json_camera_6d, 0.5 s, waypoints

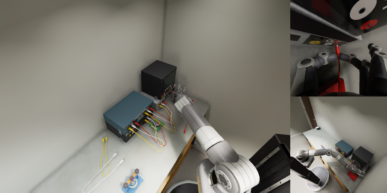R 320 -36 1504, -2 -24 97, 57 -80 -19, 4, tips 0 -17 159, 30 97 176, 0 11 161, -30 95 176. Base. Camera 1017, -1 -75 -67
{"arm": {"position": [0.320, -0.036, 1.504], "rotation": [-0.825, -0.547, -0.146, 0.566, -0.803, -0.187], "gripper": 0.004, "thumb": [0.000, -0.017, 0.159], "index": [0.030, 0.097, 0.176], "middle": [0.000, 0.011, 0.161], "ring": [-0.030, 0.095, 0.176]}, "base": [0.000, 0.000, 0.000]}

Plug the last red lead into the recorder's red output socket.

{"arm": {"position": [0.309, -0.045, 1.510], "rotation": [-0.821, -0.550, -0.151, 0.570, -0.799, -0.190], "gripper": 0.000, "thumb": [0.000, 0.007, 0.142], "index": [0.030, 0.097, 0.176], "middle": [0.000, -0.023, 0.133], "ring": [-0.030, 0.095, 0.176]}, "base": [0.000, 0.000, -0.001]}
